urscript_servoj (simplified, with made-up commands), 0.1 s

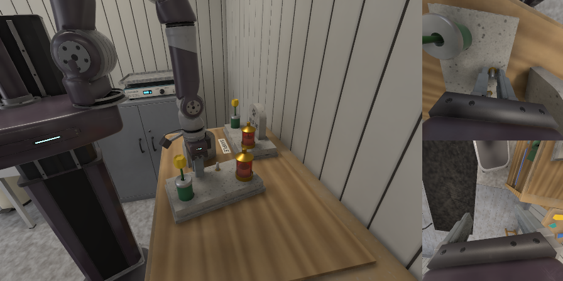R joints -24 7 5 124 0 44 24, 345 -56 348, 0 0 -100, 0 100 0, 94. L joints 65 8 78 94 14 0 0, 159 397 74, 0 -1 -100, -98 18 0, 23. Torso joints 834. Base. Camera 635 205 460, -78 41 -48, 50 87 -7
right: servoj([-0.4199, 0.1300, 0.0827, 2.1586, 0.0032, 0.7637, 0.4177])
right: rq_move(0)
left: servoj([1.1426, 0.1475, 1.3531, 1.6332, 0.2495, 0.0047, -0.0070])
left: rq_move(193)
set_torso([0.834])
set_base([0.000, 0.000, 0.0000])

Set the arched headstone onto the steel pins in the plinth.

right: servoj([-0.4192, 0.1287, 0.0830, 2.1602, 0.0035, 0.7626, 0.4168])
left: servoj([1.1766, 0.0938, 1.2635, 1.7496, 0.2423, 0.0318, -0.0163])
